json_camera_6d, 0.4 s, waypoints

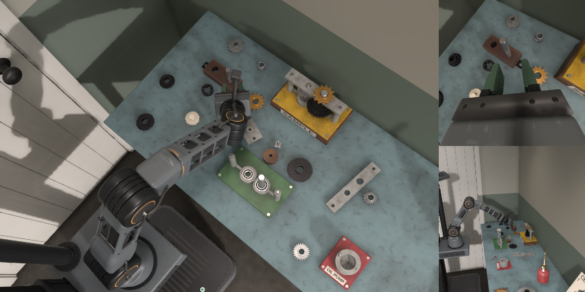R 40 -162 1239, 4 -61 79, 99 -7 -10, 36. Base. Camera 1251, -10 -29 -95
{"arm": {"position": [0.040, -0.162, 1.239], "rotation": [-0.114, -0.790, -0.603, 0.993, -0.068, -0.099], "gripper": 0.036}, "base": [0.000, 0.000, 0.000]}

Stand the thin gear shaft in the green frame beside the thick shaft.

{"arm": {"position": [0.031, -0.199, 1.264], "rotation": [-0.148, -0.775, -0.615, 0.989, -0.120, -0.087], "gripper": 0.036}, "base": [0.000, 0.000, 0.000]}
